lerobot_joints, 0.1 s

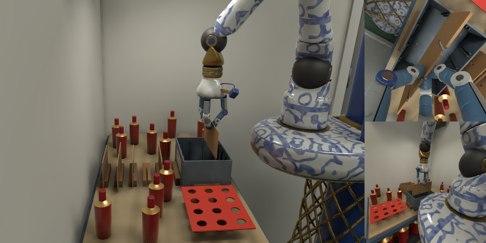R joints -50 17 -56 135 22 39 -24, 361 -6 187, -3 1 -100, 100 1 -3, 0, tips 0 -9 146, 6 4 146, -6 4 146. Torso joints 578. Base. Camera 583 880 485, -14 -94 -31, -99 14 4
{"j1.pos": -49.6, "j2.pos": 16.6, "j3.pos": -55.8, "j4.pos": 135.4, "j5.pos": 22.5, "j6.pos": 38.9, "j7.pos": -23.8, "grip.pos": 0, "thumb_x.pos": 0.0, "thumb_y.pos": -9.1, "thumb_z.pos": 146.1, "index_x.pos": 5.5, "index_y.pos": 4.4, "index_z.pos": 145.7, "middle_x.pos": -5.6, "middle_y.pos": 4.2, "middle_z.pos": 145.9, "t1.pos": 578.2, "forward.pos": 0.0, "left.pos": 0.0, "turn_left.pos": 0.0}

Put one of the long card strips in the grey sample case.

{"j1.pos": -48.2, "j2.pos": 17.6, "j3.pos": -54.5, "j4.pos": 135.8, "j5.pos": 24.0, "j6.pos": 37.9, "j7.pos": -25.3, "grip.pos": 5, "thumb_x.pos": 0.0, "thumb_y.pos": 6.2, "thumb_z.pos": 137.6, "index_x.pos": -12.5, "index_y.pos": -6.8, "index_z.pos": 132.4, "middle_x.pos": 12.5, "middle_y.pos": -7.8, "middle_z.pos": 132.5, "t1.pos": 578.2, "forward.pos": 0.0, "left.pos": 0.0, "turn_left.pos": 0.0}
